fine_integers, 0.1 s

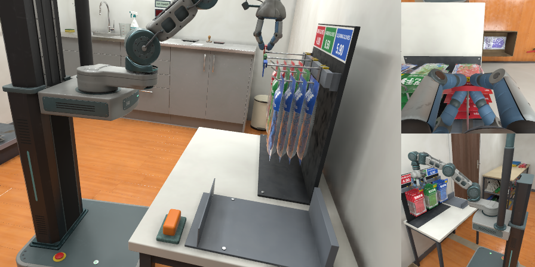R 655 178 398, 0 0 -100, 77 64 0, 15, tips 0 -17 157, 18 0 157, 0 17 156, -17 0 156. Base. Camera 525 -979 489, -8 92 -38, 99 11 7
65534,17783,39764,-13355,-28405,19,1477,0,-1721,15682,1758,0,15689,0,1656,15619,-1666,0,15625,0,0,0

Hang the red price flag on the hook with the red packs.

65797,17682,39208,-13390,-28430,23,0,0,-1126,15367,954,300,15285,0,657,15120,-769,300,15220,-1,1,-1
